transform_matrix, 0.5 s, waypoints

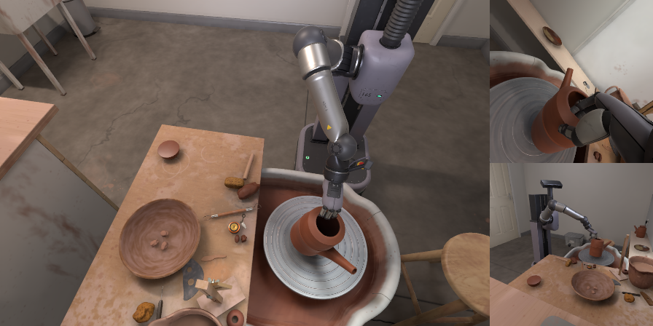R 605 -143 124, 0 0 -100, 100 0 0, 4, tips 13 29 103, 18 48 105, 3 43 102, -10 46 101. Camera 935 -310 819, -54 -13 -83, -19 98 -2
matrix: -0.001 1.000 0.002 0.605 1.000 0.001 -0.001 -0.143 -0.001 0.002 -1.000 0.124; gripper: 0.004; thumb: 0.013 0.029 0.103; index: 0.018 0.048 0.105; middle: 0.003 0.043 0.102; ring: -0.010 0.046 0.101

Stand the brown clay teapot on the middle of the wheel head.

matrix: -0.003 1.000 0.029 0.604 0.988 -0.002 0.157 -0.141 0.157 0.029 -0.987 0.116; gripper: 0.000; thumb: 0.012 0.050 0.094; index: 0.017 0.036 0.100; middle: 0.003 0.044 0.103; ring: -0.010 0.043 0.100
